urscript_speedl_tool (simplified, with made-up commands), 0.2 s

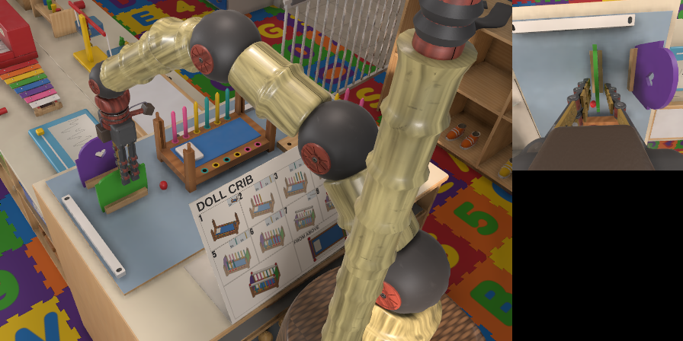R -283 926 926, 0 100 0, -62 0 78, 30. Base. Camera 1037, 4 70 71, 100 -5 0

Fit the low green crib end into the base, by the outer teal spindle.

speedl(in_tool([0.000, 0.000, 0.000, 0.00, 0.00, 0.00]), a=5)
rq_move(255)
set_base([0.000, 0.000, 0.00])
